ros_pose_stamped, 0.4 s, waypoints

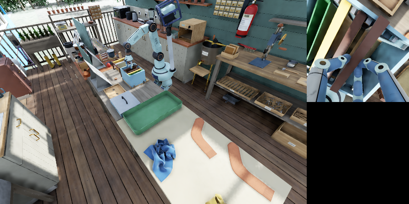R 389 -16 199, 8 8 -99, 3 -100 -8, 12, tips 0 -25 147, 4 5 146, -9 5 143. Base. Camera 1000 1306 984, -41 -58 -70, -79 61 -5
pose: {position: {x: 0.3886, y: -0.0164, z: 0.1992}, orientation: {x: -0.998, y: -0.013, z: -0.039, w: 0.040}}
gripper: {position: 0.0118}
thumb: {thumb_x: 0.0000, thumb_y: -0.0251, thumb_z: 0.1469}
index: {index_x: 0.0038, index_y: 0.0054, index_z: 0.1457}
middle: {middle_x: -0.0085, middle_y: 0.0051, middle_z: 0.1428}
base: {forward: 0.0000, left: 0.0000, turn_left: 0.000}

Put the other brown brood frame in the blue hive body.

pose: {position: {x: 0.3872, y: -0.0162, z: 0.1926}, orientation: {x: -0.998, y: -0.014, z: -0.044, w: 0.038}}
gripper: {position: 0.0000}
thumb: {thumb_x: 0.0000, thumb_y: -0.0098, thumb_z: 0.1408}
index: {index_x: -0.0023, index_y: -0.0094, index_z: 0.1387}
middle: {middle_x: -0.0033, middle_y: -0.0016, middle_z: 0.1388}
base: {forward: -0.0001, left: 0.0001, turn_left: 0.000}
